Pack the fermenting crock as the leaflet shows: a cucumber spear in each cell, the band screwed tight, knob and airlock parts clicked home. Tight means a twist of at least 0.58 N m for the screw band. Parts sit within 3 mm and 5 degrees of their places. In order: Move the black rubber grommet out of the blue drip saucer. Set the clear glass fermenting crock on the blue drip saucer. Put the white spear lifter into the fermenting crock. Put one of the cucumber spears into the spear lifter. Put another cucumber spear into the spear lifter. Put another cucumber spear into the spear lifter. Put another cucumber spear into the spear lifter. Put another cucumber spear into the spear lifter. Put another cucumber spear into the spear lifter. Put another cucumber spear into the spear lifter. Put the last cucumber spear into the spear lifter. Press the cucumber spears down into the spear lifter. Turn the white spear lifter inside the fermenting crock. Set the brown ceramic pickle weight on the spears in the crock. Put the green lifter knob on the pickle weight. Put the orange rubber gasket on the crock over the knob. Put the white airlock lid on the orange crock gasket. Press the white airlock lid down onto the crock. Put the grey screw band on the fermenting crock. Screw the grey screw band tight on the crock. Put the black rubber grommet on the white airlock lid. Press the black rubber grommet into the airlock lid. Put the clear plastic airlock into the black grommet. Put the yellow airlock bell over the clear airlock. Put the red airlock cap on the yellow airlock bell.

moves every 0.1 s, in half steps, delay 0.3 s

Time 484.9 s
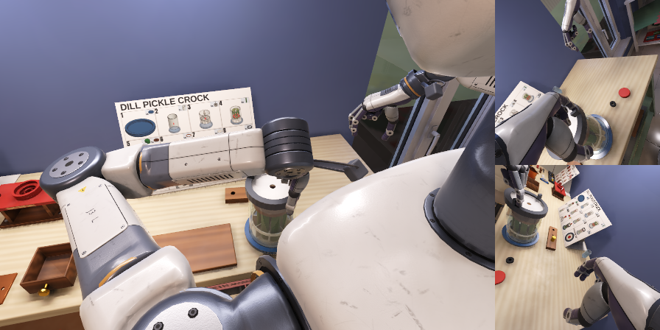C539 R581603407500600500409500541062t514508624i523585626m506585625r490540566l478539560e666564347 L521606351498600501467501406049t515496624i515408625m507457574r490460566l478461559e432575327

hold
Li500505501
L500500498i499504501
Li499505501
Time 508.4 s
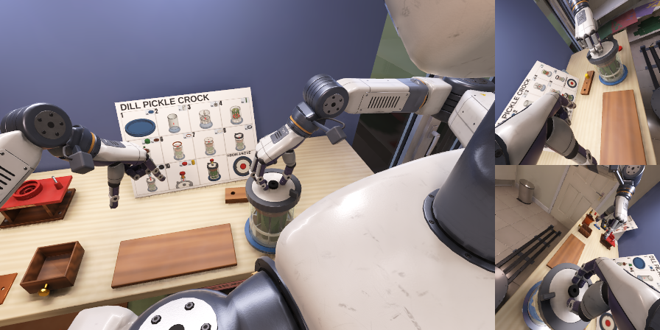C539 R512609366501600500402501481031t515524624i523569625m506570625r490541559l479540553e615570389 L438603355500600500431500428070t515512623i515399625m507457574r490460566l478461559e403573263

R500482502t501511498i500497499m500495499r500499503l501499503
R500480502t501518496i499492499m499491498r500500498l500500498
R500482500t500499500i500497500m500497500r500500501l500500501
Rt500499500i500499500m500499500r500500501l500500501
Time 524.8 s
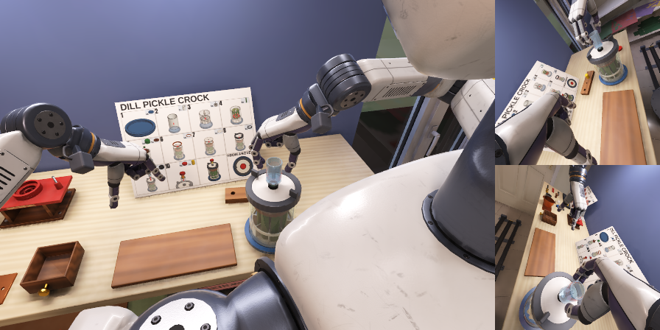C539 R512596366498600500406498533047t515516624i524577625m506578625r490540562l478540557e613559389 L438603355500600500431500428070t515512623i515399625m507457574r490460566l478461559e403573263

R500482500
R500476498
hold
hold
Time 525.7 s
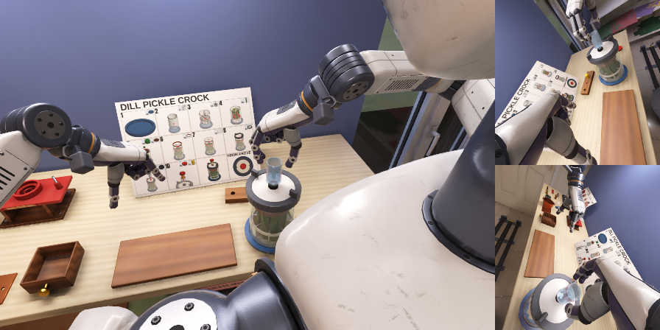C539 R512592366498600500406498533047t515516624i524577625m506578625r490540566l478539559e613557389 L438603355500600500431500428070t515512623i515399625m507457574r490460566l478461559e403573263

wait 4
R500496500
R500484502
R498474508500498500500
R494474542500494498500
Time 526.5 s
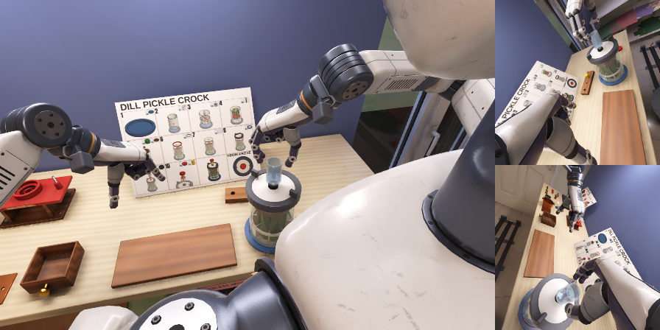C539 R512592366498600500406498533047t515516624i524577625m506578625r490540566l478539559e613557389 L438603355500600500431500428070t515512623i515399625m507457574r490460566l478461559e403573263

R489488578500490498500
R485524601498486500500
R485562603498484500500
R489598588500484500500e506554501
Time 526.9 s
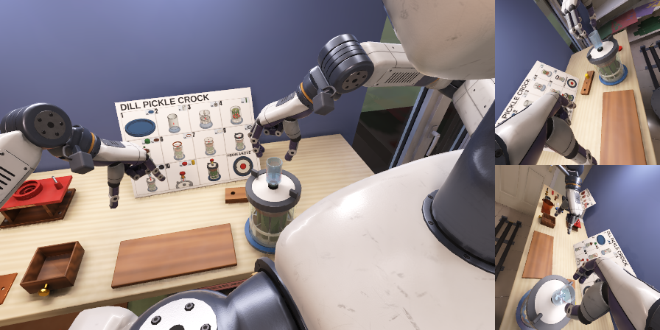C539 R512588369498600501405498532047t515516624i524577625m506578625r490540566l478539559e613555389 L438603355500600500431500428070t515512623i515399625m507457574r490460566l478461559e403573263

R490618567502484499500e500558500
R491628553502484500500e500562498
R492630548500484500500e497564497
R495622546500484500500e488556497
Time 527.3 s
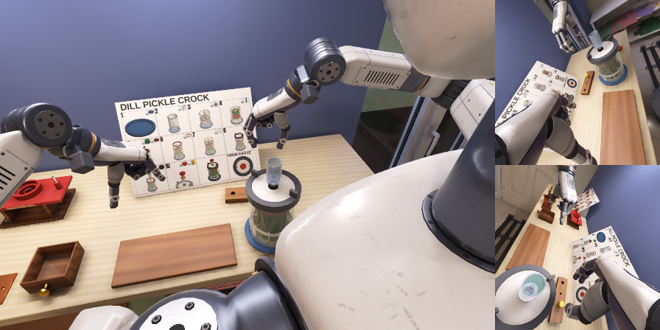C539 R509598388499600499402499522047t515516624i524577625m506578625r490540566l478539559e614563389 L438603356500600500431500428070t515512623i515399625m507457574r490460566l478461559e403573263

R494610540500486498500
R496580526502492500500
R498552510
R500524502
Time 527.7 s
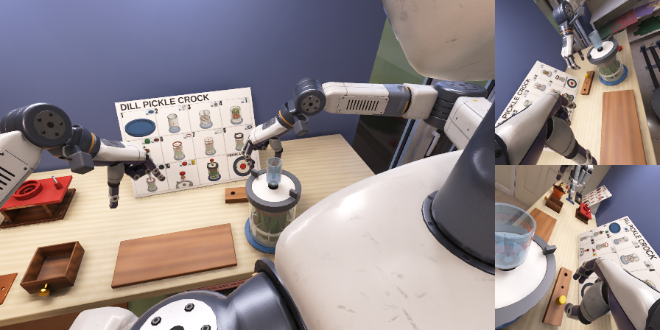C539 R507623398500600499401500511047t515516624i524577625m506578625r490540566l478539559e613575389 L438603355500600500431500428070t515512623i515399625m507457574r490460566l478461559e403573263

hold
hold
hold
hold
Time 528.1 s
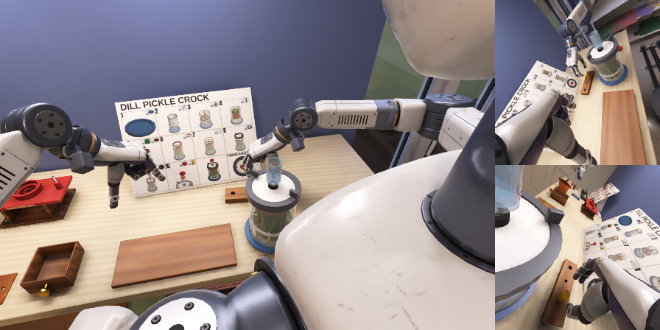C539 R507635402500600500400500507047t515516624i524577625m506578625r490540566l478539559e612581388 L438603355500600500431500428070t515512623i515399625m507457574r490460566l478461559e403573263

hold
R500498498
hold
R500500498
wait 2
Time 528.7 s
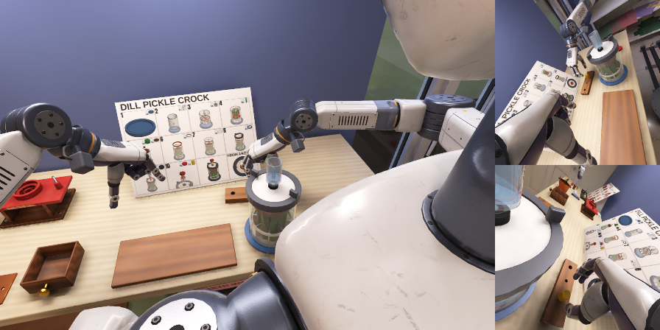C539 R507635401500600500400500507047t515516624i524577625m506578625r490540566l478539559e612581388 L438603355500600500431500428070t515512623i515399625m507457574r490460566l478461559e403573263

R500508500t500505500i500495500m500495500
R500520500
R500534500i500495500m500495500
R500542500i500499500m500499500
R500538500t500507499i500497499m500497499r500500499l501500499
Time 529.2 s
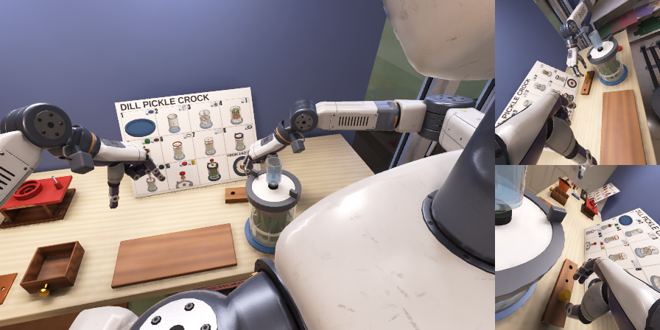C539 R507636401500600500400500507042t515518624i524575625m506575625r490540566l478539559e612581388 L438603355500600500431500428070t515512623i515399625m507457574r490460566l478461559e403573263

R500530500t500502500i500499500m500498500r500500501l501500500
R500516500t500508499i500495500m500495499r500500499l500500499
Rt499498501i500501501m500500501r500500501l500500501
Ri500501500
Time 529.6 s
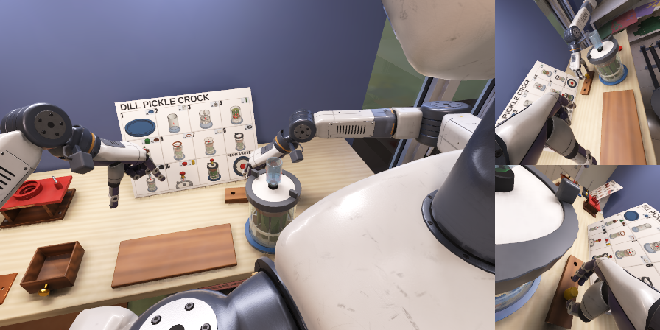C539 R507643401500600500400500507033t516523624i524571625m506572625r490540565l479539559e611585387 L438603355500600500431500428070t515512623i515399625m507457574r490460566l478461559e403573263

hold
Rt500498500m500501500
Rt500507500i500495500m500494500
Ri500496500
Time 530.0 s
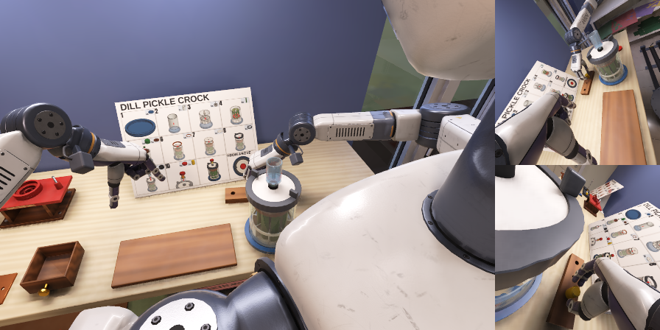C539 R507644401500600500400500507033t515523625i524571625m506571626r490540566l479539560e611586387 L438603355500600500431500428070t515512623i515399625m507457574r490460566l478461559e403573263

Ri500496500
Rt500506499i500495500m500494499
Rt500506499m500494499
Rt500505500i500495500m500495500
Rt500499500i500495500m500501500
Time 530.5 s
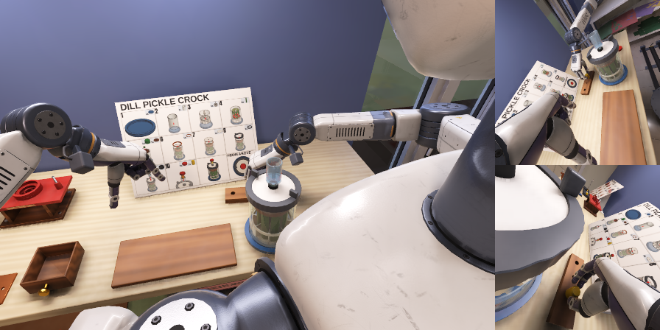C539 R507644401500600500400500507022t515529625i524567625m506565626r490540566l479539560e611586387 L438603355500600500431500428070t515512623i515399625m507457574r490460566l478461559e403573263

Ri500495500
Ri500495500m500501499
Rt501507498i500500499m500496499r500500499l500500499
Rt501510498i499500499r500500497l500500498
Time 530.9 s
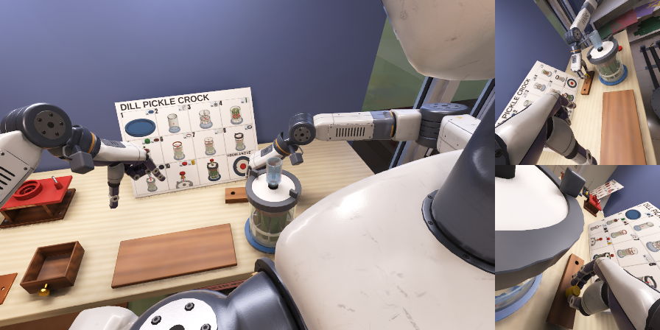C539 R507644401500600500400500507017t515530625i524561626m506563626r490540566l479539560e611586387 L438603355500600500431500428070t515512623i515399625m507457574r490460566l478461559e403573263

Rt501508498l500500497
Rt500506499i499498499r500500497
Rt500506499i500497499m500496498r500500497l501500498
Rm500495498l501501498
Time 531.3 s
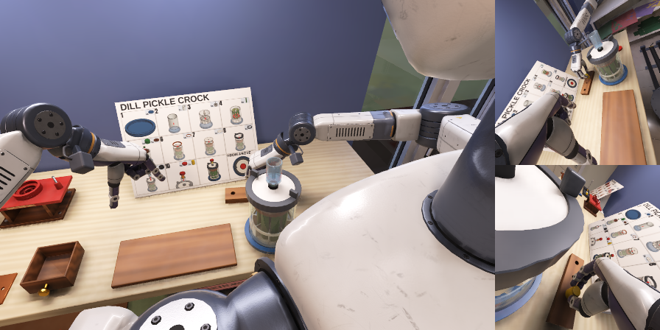C539 R507644401500600500400500507015t515532624i524561625m506562625r490540565l479539559e611586387 L438603355500600500431500428070t515512623i515399625m507457574r490460566l478461559e403573263

R500498500r500501497l500501498
R500488500t500507498l500501498
R500474498
R502454492
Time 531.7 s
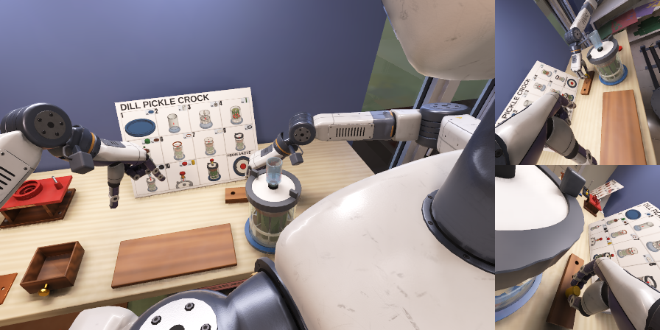C539 R507644401500600500400500507015t515532625i524561625m507562625r490540562l479540556e611586387 L438603355500600500431500428070t515512623i515399625m507457574r490460566l478461559e403573263

R501436486r499501499l500500499e507466506
R502410476e506452508
R504392468e511444507
R504382466
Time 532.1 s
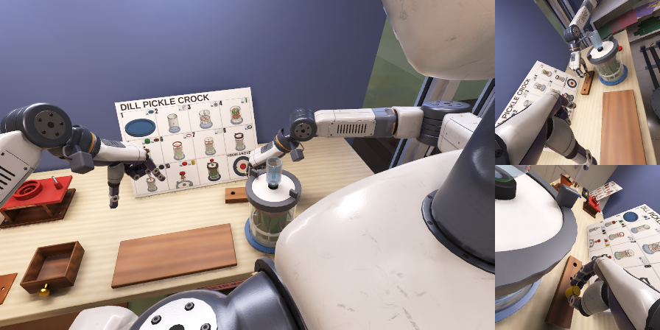C539 R507638400500600500400500507014t515532624i524560625m507562625r490541560l479541554e612582388 L438603355500600500431500428070t515512623i515399625m507457574r490460566l478461559e403573263

R506380467t500508498
R505380464i499497499m499495498r500501499l500501499
R505380464t500509498i499496499m499494498r500501498
R505380464l500501498e491440502
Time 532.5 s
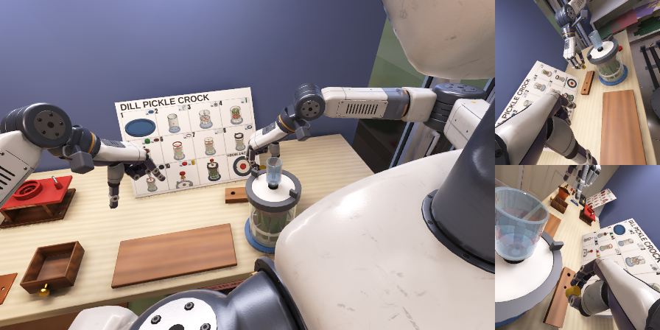C539 R508620395500600500400500507014t515532624i524560625m507562625r490542559l478541553e614574389 L438603355500600500431500428070t515512623i515399625m507457574r490460566l478461559e403573263

R506384458r500501498e492438500
R509402438e492444498
R513428415t500507498i500498499m500496498e495456497
R515460407r500499501l501499501e499464496
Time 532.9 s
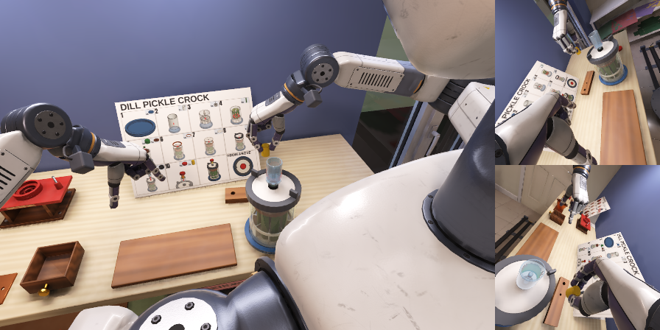C539 R509596388500600500400500507014t515532625i524560625m506562625r490543557l478542552e614563389 L438603355500600500431500428070t515512623i515399625m507457574r490460566l478461559e403573263

R513488413t500508498m500495498
R508510442t500509497
R503520472i499497500m500494498r500501499l500501499
R501518494t500507498i499499500
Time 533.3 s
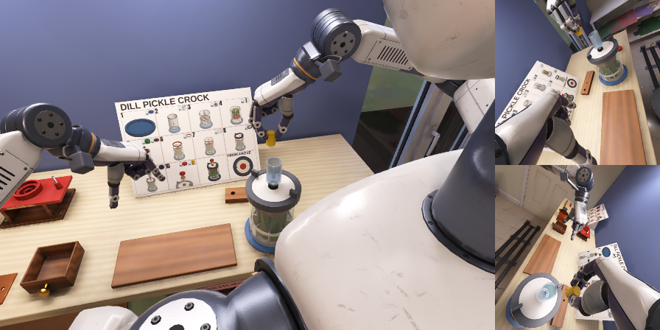C539 R511581373500600500400500507014t515532625i524560625m506562625r490543556l478542551e613554389 L438603355500600500431500428070t515512623i515399625m507457574r490460566l478461559e403573263

Rt499505499m500494498r500501500l501500500
Rr500499501l501499501
hold
Rt500507498m500495498r500499501l500500501
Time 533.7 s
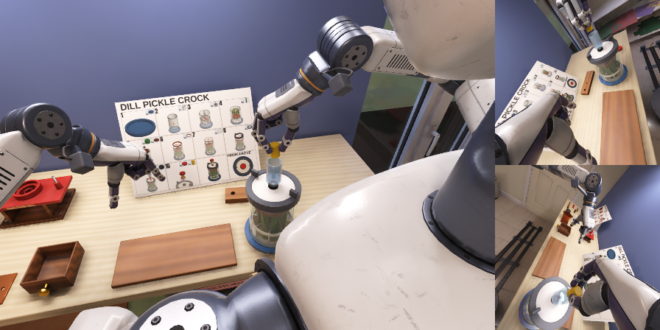C539 R512583365500600500400500507013t515533624i523559625m506562625r490543557l478542551e613554389 L438603355500600500431500428070t515512623i515399625m507457574r490460566l478461559e403573263

R498504500
R499510496503500503500
R499514494505500505500
R501516494
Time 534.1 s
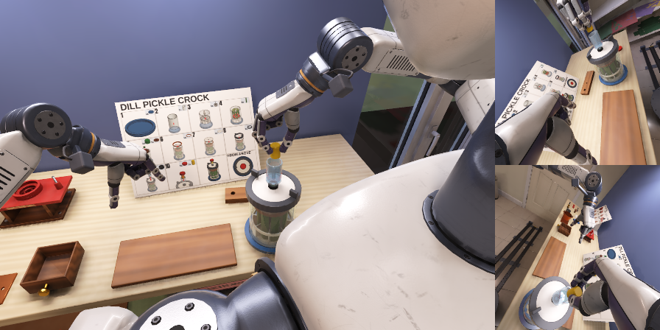C539 R512583365500600500400500507014t515532625i523559625m506562625r490542558l479541552e614554388 L438603355500600500431500428070t515512623i515399625m507457574r490460566l478461559e403573263

R501518496503500503500
R500520498
R500518500t499506499i501500501
R500516500
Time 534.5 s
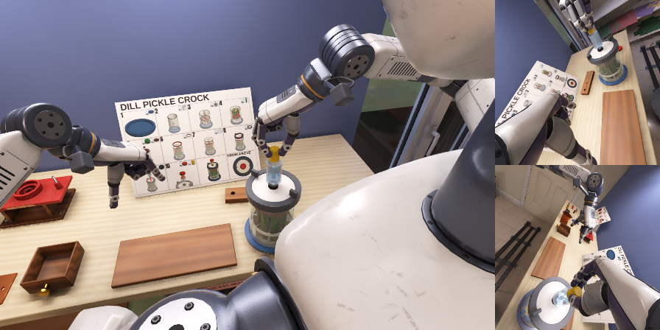C539 R512586365498600502400497507013t515532624i523559625m506562625r490542558l478541553e614555388 L438603355500600500431500428070t515512623i515399625m507457574r490460566l478461559e403573263

R500512500
Rt499504498i499499499m500496498r500500501l500500501
hold
Rr500500502l501499502
